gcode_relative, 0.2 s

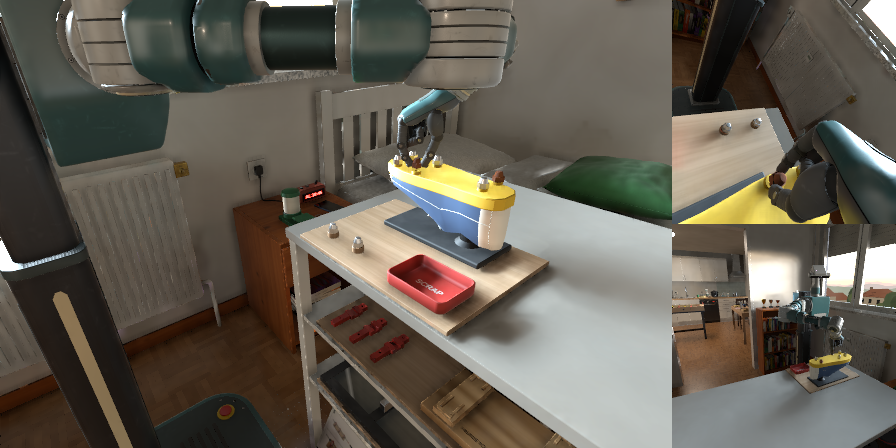R 508 -198 167, 0 1 -100, -62 78 1, 5, tips 15 33 124, 16 60 125, 7 45 63, -10 42 56, -22 42 50. Base. Camera -50 -673 397, 54 71 -45, 79 -61 -4

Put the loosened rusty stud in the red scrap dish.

G91 G1 X0.2 Y0.0 Z4.3 A0.0 B0.0 C0.0 S0.0
